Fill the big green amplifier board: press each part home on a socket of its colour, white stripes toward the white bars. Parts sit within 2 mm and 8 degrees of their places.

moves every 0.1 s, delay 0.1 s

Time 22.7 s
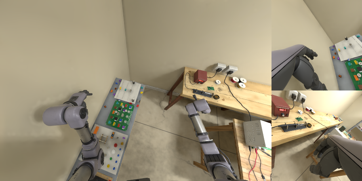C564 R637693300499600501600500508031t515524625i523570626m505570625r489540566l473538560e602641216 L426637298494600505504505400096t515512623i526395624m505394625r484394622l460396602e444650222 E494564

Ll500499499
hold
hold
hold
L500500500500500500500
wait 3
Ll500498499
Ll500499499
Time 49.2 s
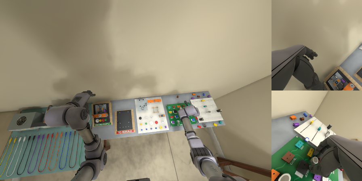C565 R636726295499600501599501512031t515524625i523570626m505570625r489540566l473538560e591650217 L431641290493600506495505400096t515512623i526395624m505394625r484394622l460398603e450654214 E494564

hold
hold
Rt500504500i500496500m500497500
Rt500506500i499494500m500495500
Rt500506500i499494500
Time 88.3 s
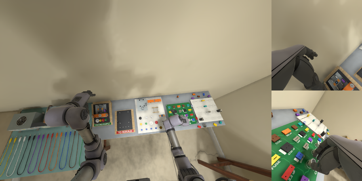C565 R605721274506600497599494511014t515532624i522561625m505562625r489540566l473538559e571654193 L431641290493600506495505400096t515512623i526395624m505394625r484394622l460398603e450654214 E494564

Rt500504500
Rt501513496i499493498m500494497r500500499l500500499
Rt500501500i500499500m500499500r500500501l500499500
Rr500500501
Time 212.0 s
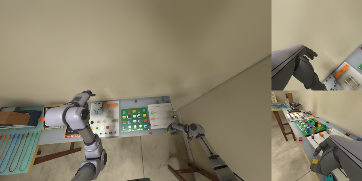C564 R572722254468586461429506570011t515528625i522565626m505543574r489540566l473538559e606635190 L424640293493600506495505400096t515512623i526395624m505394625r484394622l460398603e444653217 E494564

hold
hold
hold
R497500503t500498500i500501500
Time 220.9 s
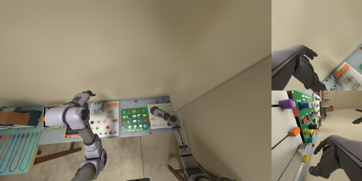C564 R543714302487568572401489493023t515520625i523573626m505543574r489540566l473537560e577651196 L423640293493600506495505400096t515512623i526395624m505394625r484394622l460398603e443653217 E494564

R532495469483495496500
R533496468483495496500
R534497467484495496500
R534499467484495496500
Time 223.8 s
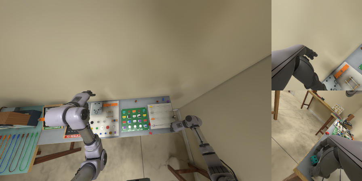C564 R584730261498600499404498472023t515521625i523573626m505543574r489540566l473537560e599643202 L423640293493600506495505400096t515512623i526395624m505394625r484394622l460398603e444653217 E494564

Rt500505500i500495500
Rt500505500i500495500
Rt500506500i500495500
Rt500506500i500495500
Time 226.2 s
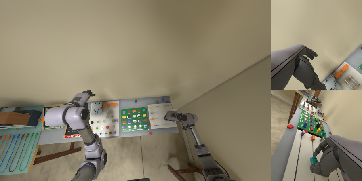C564 R567719283498600499409498541013t515526624i522563625m505543567r488541559l473538553e591646200 L423640293493600506495505400096t515512623i526395624m505394625r484394622l460398603e444653217 E494564

R485502520501517499500t501507499
R487503516501516499500
R490505512500515500500i499493498l500501500
R494508509500512500500i499494499
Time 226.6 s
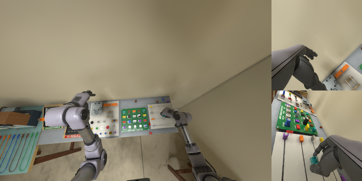C564 R562720290498600500420499560013t515526625i522563625m505543567r488541559l473538553e583650201 L423640293493600506495505400096t515512623i526395624m505394625r484394622l460398603e444653217 E494564

R498510504500506499500
R499509500500502499500
hold
R500501500
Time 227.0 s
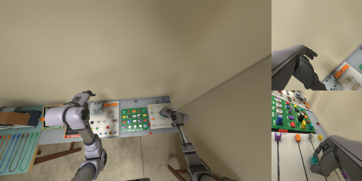C564 R561724292499600499426499567013t515526625i522564626m505543567r488541559l472539553e578651201 L423640293493600506495505400096t515512623i526395624m505394625r484394622l460398603e444653217 E494564

hold
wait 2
R500502500
R500504500
R500505500
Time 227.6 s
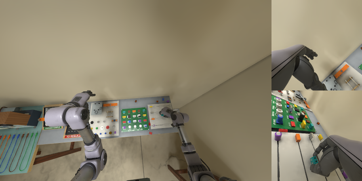C564 R561724292499600500426499567013t515526625i522564626m505543567r488541559l472539553e578651202 L423640293493600506495505400096t515512623i526395624m505394625r484394622l460398603e444653217 E494564

R500505500
hold
hold
hold
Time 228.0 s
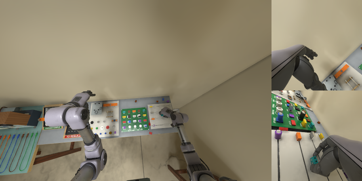C564 R561726292499600500426499567013t515526625i522564626m505543567r488541559l472539553e577651202 L423640293493600506495505400096t515512623i526395624m505394625r484394622l460398603e444653217 E494564

Rt501503500i500497499
Rt500501500i500499500
Rt500499500i500501500
Ri500501500
Rt500499500i500501500
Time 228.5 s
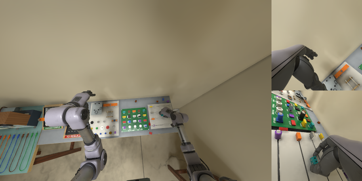C564 R561726292499600500426499567014t515525625i522565626m505543567r488541559l472539553e577651202 L423640293493600506495505400096t515512623i526395624m505394625r484394622l460398603e444653217 E494564

Rt500499500i500501500
Rt500496500i500505500
Rt500496500i500506500m500500504r500499503l500499503
Rt500498500m500500505r500499505l500499504
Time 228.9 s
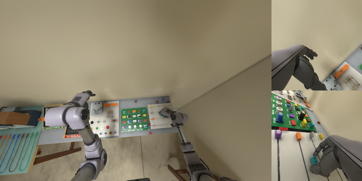C564 R561726292499600500426499567017t515523625i522567626m505543567r488541559l472539553e577651202 L423640293493600506495505400096t515512623i526395624m505394625r484394622l460398603e444653217 E494564

Rm500500506r500499505l500499504
Ri500500499l500499503
Rr500500502
R500497500t500501500m500500501
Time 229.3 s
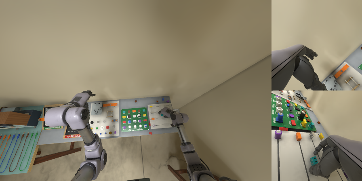C564 R561726292499600500426499567022t515521625i523571626m505543573r489540565l473538558e577651202 L423640293493600506495505400096t515512623i526395624m505394625r484394622l460398603e444653217 E494564

R500491500501500500500l500500501
R500488499504498499500
R500490498508495498500
R500494497511493498500
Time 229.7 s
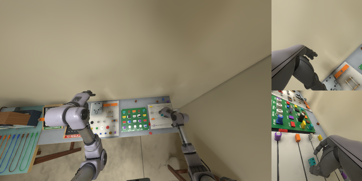C564 R561723292499600502425498566021t515522625i523571625m505543574r489540566l473537560e578651200 L423640293493600506495505400096t515512623i526395624m505394625r484394622l460398603e444653217 E494564

R500496497513491498500
R500497497515491497500
R500499497515491497500
R500500496515491497500
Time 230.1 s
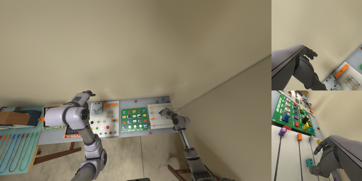C564 R561721292502598522417489555021t515522625i523571625m505543574r489540566l473538560e581649194 L423640293493600506495505400096t515512623i526395624m505394625r484394622l460398603e444653217 E494564

R501500497515490497500
R501500496515491497500
R501500497515491497500
R500501496515490497500
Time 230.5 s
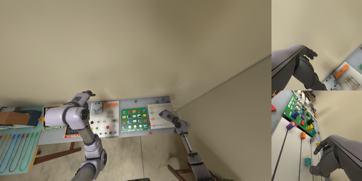C564 R561720291501589546409482537021t515522625i523571625m505543574r489540566l473538560e585646188 L423640293493600506495505400096t515512623i526395624m505394625r484394622l460398603e444653217 E494564

R500502497514490497500
R501502497514491497500
R501502497515491497500
R501501498515490497500
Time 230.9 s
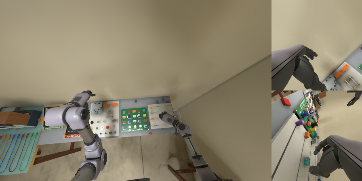C564 R561720290497576565404480519021t515522625i523571625m505543574r489540566l473538560e590644188 L423640293493600506495505400096t515512623i526395624m505394625r484394622l460398603e444653217 E494564

R501501498515490497500
R500501499513491497500
R500502499511493497500
R500502499508495498500
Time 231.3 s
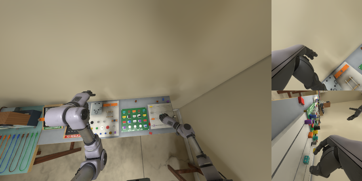C564 R561720290490561578402482502021t515522625i523571625m505543574r489540566l473538560e594643190 L423640293493600506495505400096t515512623i526395624m505394625r484394622l460398603e444653217 E494564

R501501499
hold
hold
hold
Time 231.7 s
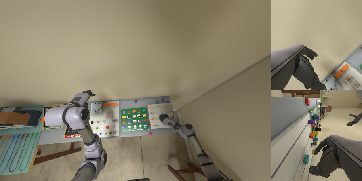C564 R561721290489557581401483498021t515522625i523571625m505543574r489540566l473538560e595643191 L423640293493600506495505400096t515512623i526395624m505394625r484394622l460398603e444653217 E494564

R499503500500501500500t500502499i500501500
R499507500t501506499i500497500m500500499l500500499
R499511500500501500500t500501500i500500501m500500501l500500499
R500512501t500501500i500499500m500500501l500501500
R500510500t500498500l500500501
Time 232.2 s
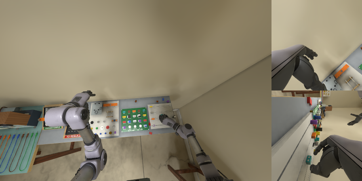C564 R561724290490557581401483499016t515525624i523570626m505543574r489540566l473538559e593644192 L423640293493600506495505400096t515512623i526395624m505394625r484394622l460398603e444653217 E494564

R500508500i500499500
hold
R500502500
hold
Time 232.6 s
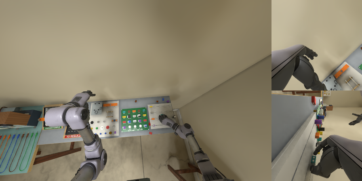C564 R561727290490557581401483499017t514524624i523570626m505543575r489540566l473538560e591645194 L423640293493600506495505400096t515512623i526395624m505394625r484394622l460398603e444653217 E494564

Rt502498501
Rt502500501i500498500
Rt501504501i499494500
Rt501505500
Rt501506500i499494500
Rt501506500i499493500
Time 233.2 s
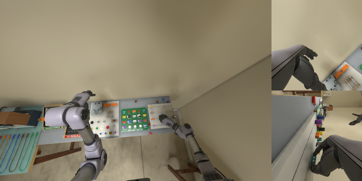C564 R561727290490557581401483499013t514527625i522566626m505543575r489540566l473538560e591645194 L423640293493600506495505400096t515512623i526395624m505394625r484394622l460398603e444653217 E494564

R501501500t501505500i499492499
Rt501502499i500495498
Rt501507498i499490497m500500498r500500499l500500499
Rt502513496i499486495m500500497r500500497l500500497
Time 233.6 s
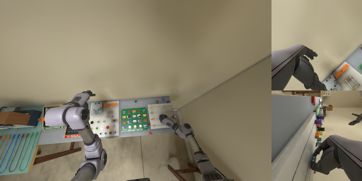C564 R561727290490557581401483499008t514530625i522563627m505543575r489540566l473538560e591645194 L423640293493600506495505400096t515512623i526395624m505394625r484394622l460398603e444653217 E494564

Rt502515495i499484494m500500497
R501500499m500500497r500500497l500500497
R501495499i499484495m500500497r500500497l500500498
R500490500498500500500t503512497i499487496m500500497l500500498
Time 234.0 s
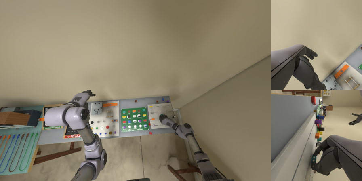C564 R561727290490557581401483499006t513531624i522562626m505543571r489540563l473538557e592645194 L423640293493600506495505400096t515512623i526395624m505394625r484394622l460398603e444653217 E494564

R499489501493500500500t503508498i499491497m500500497r500500497l500500498
R499492501489500499500t503507499i500492498m500500497l500500498
R500494501486500498500m500500497r500501498l500501498
R499495501484500498500t502508498m500501498
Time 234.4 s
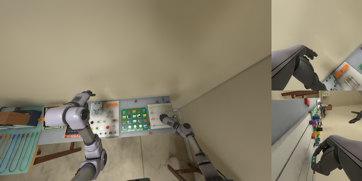C564 R561723289490567574401484501008t514530624i522562626m505543567r489540559l473538554e592644191 L423640293493600506495505400096t515512623i526395624m505394625r484394622l460398603e444653217 E494564

R499495501483500499500r500502499l500501499
R499497501482501499500
R499498501482501498500
R499498500483500498500
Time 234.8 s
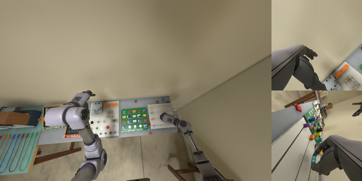C564 R561722289492582556401487504008t514531624i522562626m505544565r488542558l473539553e590645193 L423640293493600506495505400096t515512623i526395624m505394625r484394622l460398603e444653217 E494564

R499498500482500499500
R499498501482501499500
R498499501482500499500l500501500
R498500500482500499500
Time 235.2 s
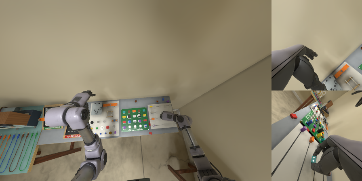C564 R560721288494594533401491508008t514531624i522562626m505544565r488542557l473539553e587648199 L423640293493600506495505400096t515512623i526395624m505394625r484394622l460398603e444653217 E494564

R499499501482500498500i499491497
R499499501483500498500i499492497
R499500501483500499500i499491497
R499500501482500499500i500493498
